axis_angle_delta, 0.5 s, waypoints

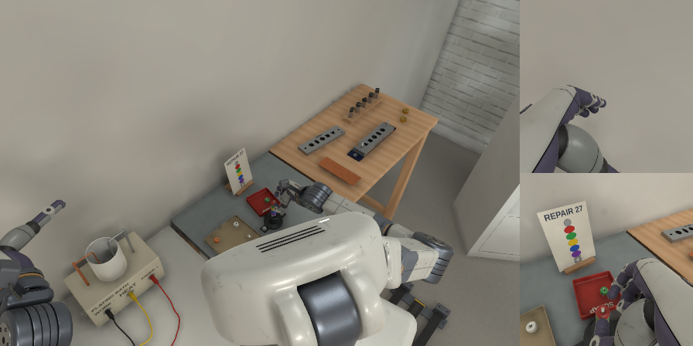R 408 -560 110, 48 28 -83, 49 -87 0, 16, tips 17 25 107, 17 68 108, 7 43 73, -10 41 64, -21 39 58. L 556 24 620, 51 -86 -3, -85 -50 -16, 96, tips 15 12 123, 21 -106 124, 4 -106 125, -13 -107 122, -28 -104 102. Base. Camera 22 145 1098, 37 -58 -73, -85 -53 0

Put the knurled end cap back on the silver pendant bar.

right position: 1.2 4.5 1.5; rotation: -0.31 0.33 0.89 26.4; thumb: 0.0 0.0 0.0; index: 0.0 0.0 0.0; middle: 0.0 0.0 0.2; ring: 0.0 -0.1 0.2; little: 0.0 0.0 0.1
left position: -0.1 0.0 0.0
